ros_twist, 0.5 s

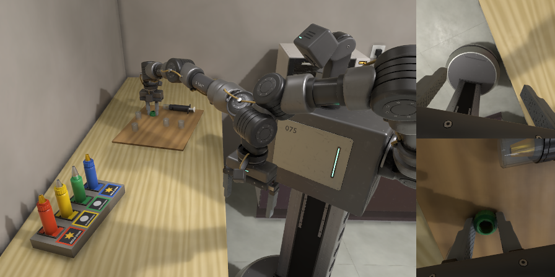R -97 -904 26, 0 0 -100, -49 87 0, 32. L 384 -45 213, 0 0 -100, 0 -100 0, 110. Base. Camera 938 256 742, -69 -53 -49, -62 79 1

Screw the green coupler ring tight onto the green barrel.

right_twist: {linear: {x: 0.058, y: 0.031, z: 0.086}, angular: {x: 0.00, y: 0.00, z: 0.37}}
right_gripper: {position: 0.022}
left_twist: {linear: {x: 0.000, y: 0.000, z: 0.000}, angular: {x: 0.00, y: 0.00, z: 0.00}}
left_gripper: {position: 0.110}
cmd_vel: {linear: {x: 0.000, y: 0.000}, angular: {z: 0.000}}
